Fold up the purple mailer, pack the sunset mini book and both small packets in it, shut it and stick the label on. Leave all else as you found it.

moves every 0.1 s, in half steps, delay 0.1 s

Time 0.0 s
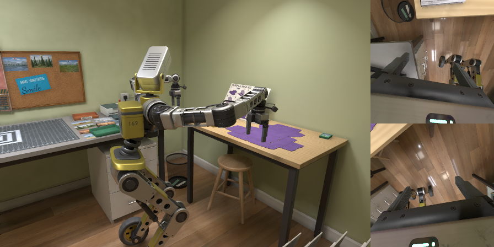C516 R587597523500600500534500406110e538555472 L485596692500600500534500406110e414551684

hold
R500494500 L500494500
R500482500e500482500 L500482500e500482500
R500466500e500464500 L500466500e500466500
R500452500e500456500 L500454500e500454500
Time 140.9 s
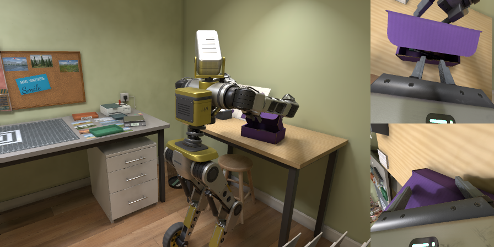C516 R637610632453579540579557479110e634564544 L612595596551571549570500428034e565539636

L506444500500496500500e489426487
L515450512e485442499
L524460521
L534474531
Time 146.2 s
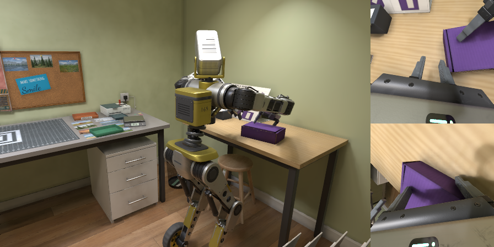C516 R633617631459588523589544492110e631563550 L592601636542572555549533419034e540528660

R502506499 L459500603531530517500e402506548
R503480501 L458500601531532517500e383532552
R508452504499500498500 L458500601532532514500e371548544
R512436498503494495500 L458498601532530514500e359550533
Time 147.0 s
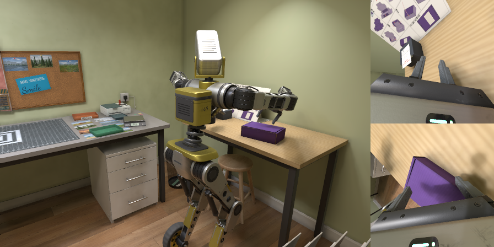C516 R637603627461590521592538505110e633556548 L574600679556555562501574433034e488539674

R523476450511462482500 L459498603534530514500e393540464
R523476450511462482500 L457496603535530516500
R521478451509462484500 L458498601533532516500
R522476452509462484500 L460498600530532515500
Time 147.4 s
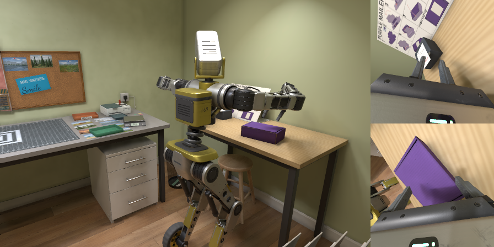C516 R641598616468593518591525533110e638554539 L566600701564547561479587455034e465548667

R522478452509462482500 L462498593530530513500
R522478452509462482500 L476498559520518508500
R521478451509462484500e511482452
R523476450509462484500
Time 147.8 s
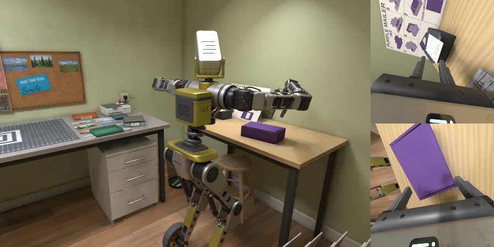C516 R646593606476596517580510559110e641552529 L559600717571542557466591475034e457550663

R521478455509466484500
R512486473505478490500
L500500500
hold
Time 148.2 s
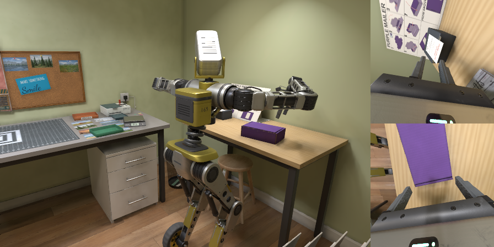C516 R649589598481597517567500575110e642549520 L559600717571542557466591475034e458549663

hold
hold
L502510506504500494500
L507522508509502489500
L509528508510502486500
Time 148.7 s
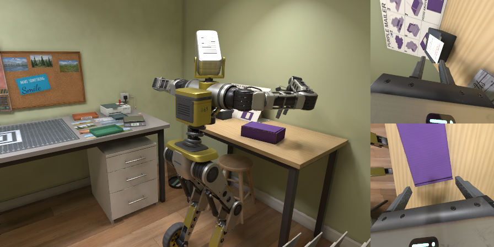C516 R649589598481597517567500574110e642549520 L559600718571540558468592476034e458549663

L511528509511502484500
L516532511514504480500
L523530513513504481500e542522519
L533520516
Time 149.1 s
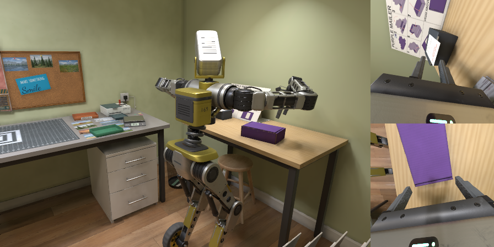C516 R649589598481597517567500574110e642549520 L562607720576526559478596485034e465551667

L532510521
L528500520502500499500
L517500513
L508500506
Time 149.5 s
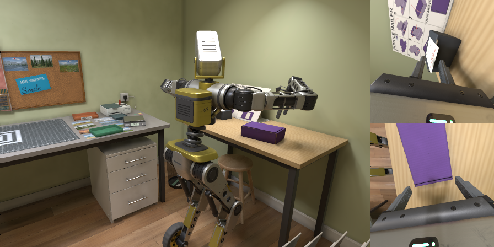C516 R649590599481597517567500574110e642549520 L568610724578521559483598488034e472554670

hold
hold
R500500500500500500460 L498500501500500500466
R502500499500500500460
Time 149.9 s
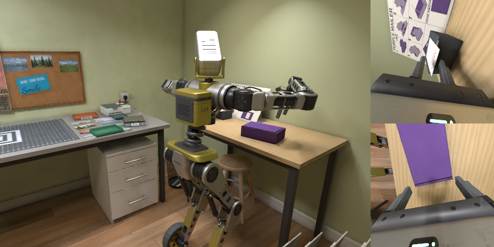C516 R649590599481597517567500574110e642549520 L569610724578521559483598488034e473554671

R502500499500500500460
R500500500500500500460 L500502500
R500500500500500500460
R500500500500500500472
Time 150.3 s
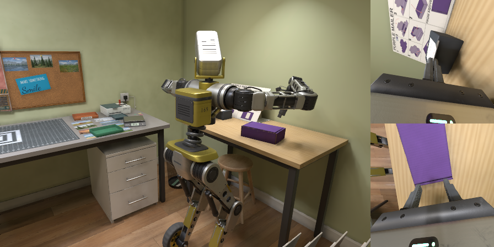C516 R650589598481597517567500574041e642549520 L569609724578520559483598488000e473554671

hold
hold
hold
L495494497
L489484493
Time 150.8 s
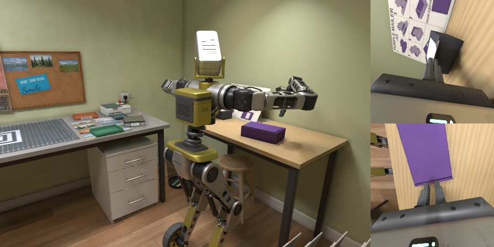C516 R650589598481597517567500574013e642549520 L569609724578520559483598488000e473554671

L480464486
L477450480
L481444475
L488446466
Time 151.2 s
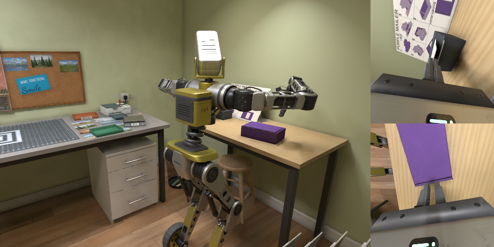C516 R650589598481597517567500574013e642549520 L566603722578521559483598488000e466552668

L508462449500498500500
L528480433
L543494422498496501500
L548500418498496501500
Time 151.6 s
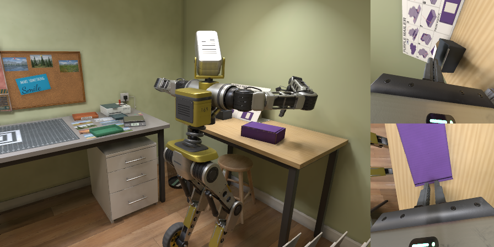C516 R650589598481597517567500574013e642549520 L567595711577521560483598488000e461551665

L550502416498496501500
L550500416e562500528
L550500416500496500500
L550500418501496502500
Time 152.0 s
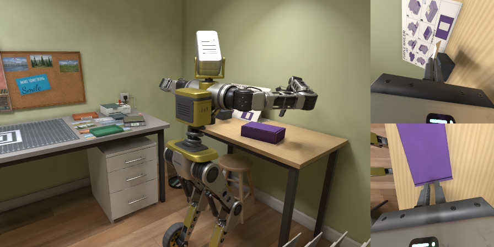C516 R650589599481597517567500574013e642549520 L577595693576522562483597486000e471551670

L550504416499496503500
L550500418498496501500
L550500416498496501500e607516510
L550500416498496501500e613516502
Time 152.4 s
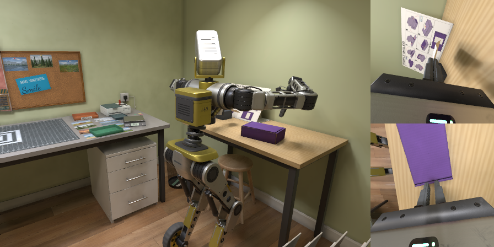C516 R650590598481597517567500574013e642549520 L588595675573523564482597485000e490554675

L548500416e613522489
L548502418500496500500e612526481
L550500418501496502500e611530471
L550500416499496503500e607528462
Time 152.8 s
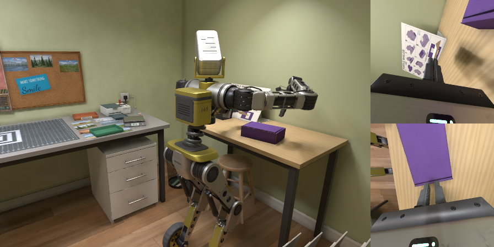C516 R649589598481597517567500574013e642549520 L598595657572524566482597484000e514558673

L548500416498496501500e601524455
L550500416498496501500
L550500416498496501500
L550502416498496501500
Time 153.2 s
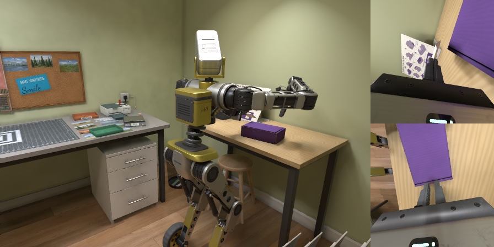C516 R650590598481597517567500574013e642549520 L610595637569526568482597482000e541566660

L550502416
L550500416500498500500e572512425
L548500416498496501500
R497500503499500498500 L548500418498496501500
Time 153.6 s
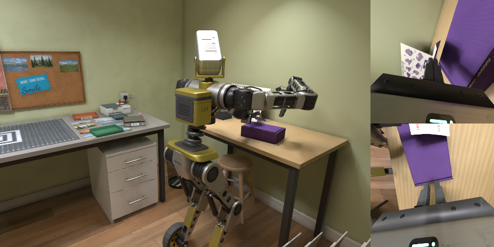C516 R650590598481597517567500574013e642549520 L619596621567526569482596481000e553569648

R483510531493500492500 L541508433
R467520564483500482500 L530518452500498500500
R457528580480500477500 L514526474
R460532575482500477500 L500530487
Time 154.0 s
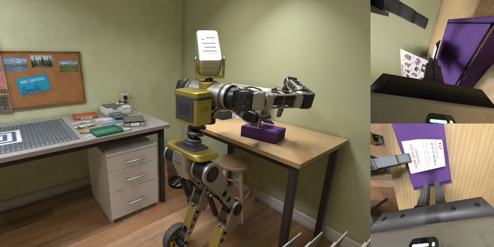C516 R646592605487598511567500574013e641548529 L627597607565527571482596480000e562572633

R470542556486502484500 L494532494
R481552536492502490500 L494530496
R491560518496500495500 L496530493
R497562505e495522510 L496528493
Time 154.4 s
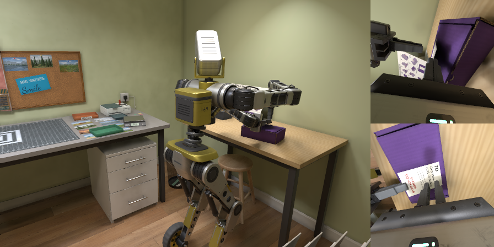C516 R639600617499600501567500574013e635549545 L627604605565527571482596480000e562576630

R500552500 L496520495
R501540497
R500522500
R500512500
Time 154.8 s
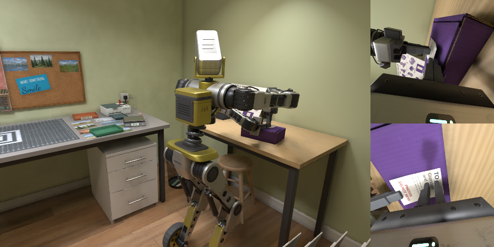C516 R639611618500600500567500574013e635554546 L626608604565527571482596480000e561578629

hold
hold
L499498498500500500513
hold
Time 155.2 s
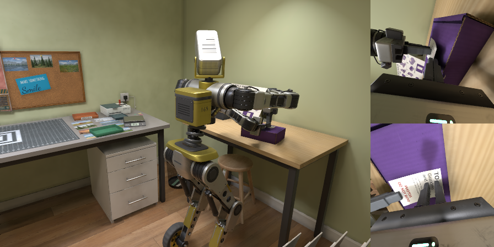C516 R639612618500600500567500574013e635554546 L626608604565527571482596480000e561578629

hold
hold
L494496494498504501500
L483490482497512499500e500490513
